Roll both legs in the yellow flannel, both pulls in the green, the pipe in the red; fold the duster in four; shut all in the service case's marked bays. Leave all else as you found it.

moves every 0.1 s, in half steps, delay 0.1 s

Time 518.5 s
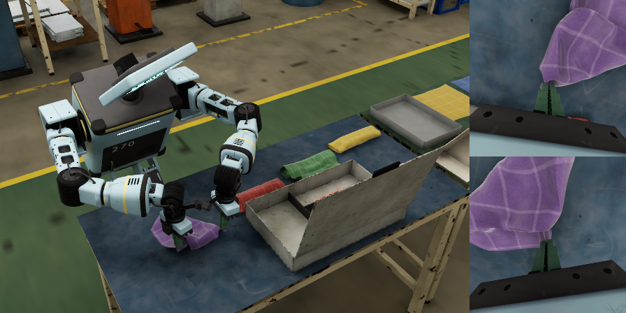C537 R451804526500600500568500427002e374746534 L489803546492599495447500585003e510742623

hold
R500500500
hold
hold
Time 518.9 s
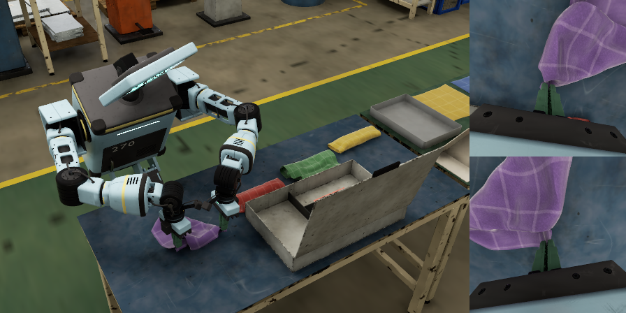C537 R451804526500600500567500426002e374745534 L489803546492600495447500585003e510742623

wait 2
R493492495502504501500 L500492500
R485482489503508499500e483486495 L499482502
R474468484502512496500e467476490 L500468504501500498500
R465458480502514496500 L499458506502500496500
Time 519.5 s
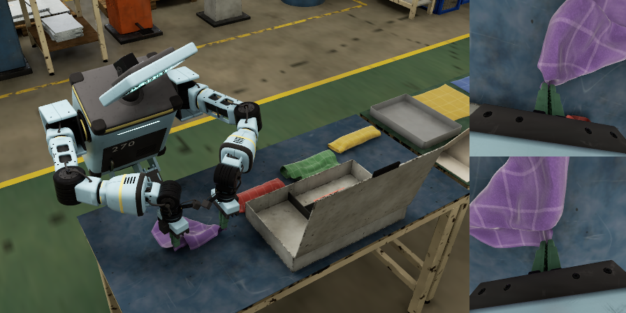C537 R448801524501600501564500423002e372744533 L489801546492600495447500585003e511742623

R462448477503516497500 L499448506502500495500
R460444476503514497500 L499444508504500495500
R468440479503512497500 L499442508e494462504
R476442485503508499500 L499442508501500498500
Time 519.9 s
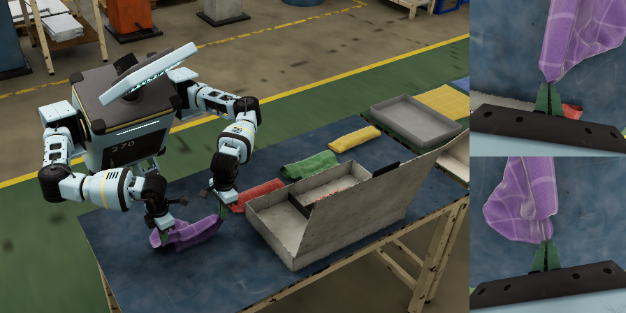C537 R439788519504600503555500416002e361738531 L489788548495600497447500585003e510733624

R484442491500504500500e486470502 L497440507
R491438496e491466505 L497438507
R491434500e495464507 L494434508
R489430504 L493430510
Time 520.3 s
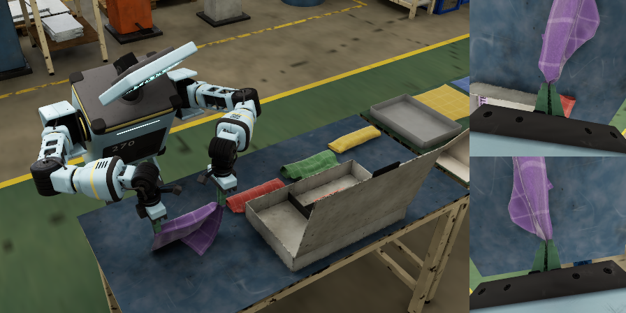C537 R437776518504600503553500415002e360733531 L488776549495600497447500585003e509728625

R489422506 L493424510
R490424509 L493424510
R490428507 L493426510
R490432507 L495432511
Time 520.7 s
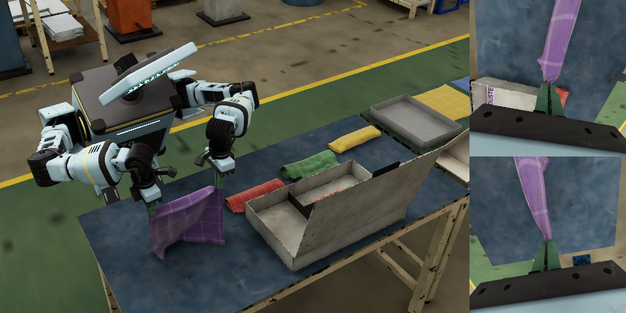C537 R434757519505600503553500415002e359724533 L486757552495600497447500585003e507719626

R492440508e503466512 L496440509
R493448506e501470512 L497450507
R494464504e499480508 L496464505
R497478503 L497476501501500498500
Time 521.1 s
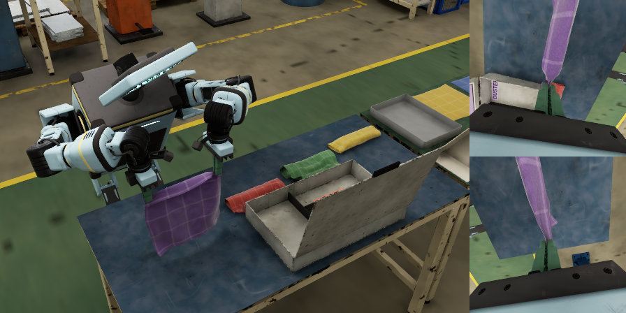C537 R433746521505600503553500415002e360718535 L485746553495600497447500585003e504714626

R499490502 L500490500
hold
L502500501
hold
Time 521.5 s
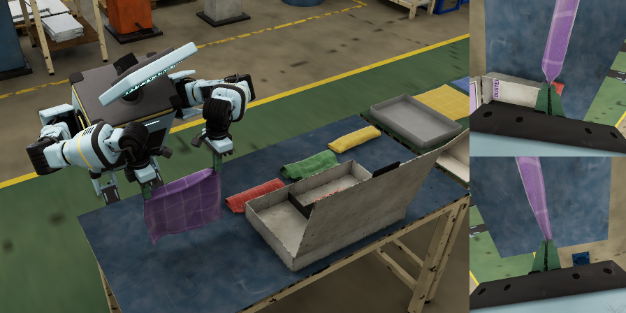C537 R432745521504600503553500415002e360717536 L485745553496600497448500585003e503713626

R500500500
hold
hold
hold
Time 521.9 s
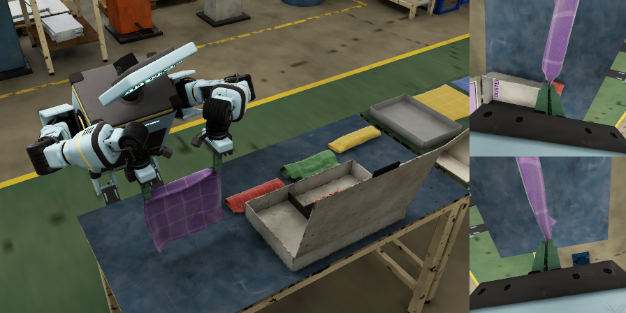C537 R432745521504600503553500415002e360717536 L485745554496600497447500585003e503713626

hold
hold
hold
hold
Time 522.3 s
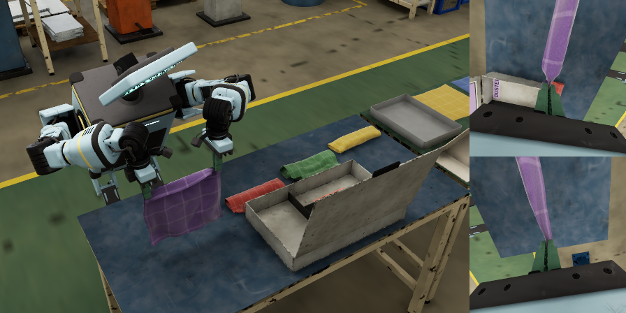C537 R432745521504600503553500415002e360717536 L485745554496600497447500585003e503713626

hold
hold
hold
hold
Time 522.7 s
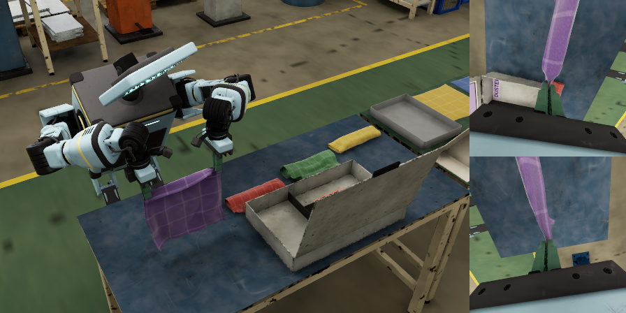C537 R432745521504600503553500415002e360717536 L485745554496600497447500585003e503713626

hold
hold
hold
hold
